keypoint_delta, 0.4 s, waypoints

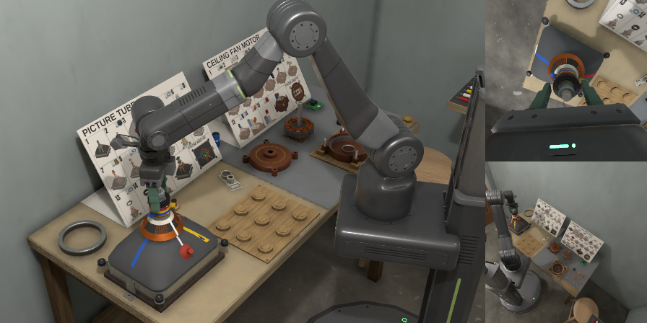R -201 972 1218, 1 100 0, 12 0 99, 60. Base. Camera 1198, 0 58 81, 100 0 0

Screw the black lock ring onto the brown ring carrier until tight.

R500500500567500524432500477 B500500500
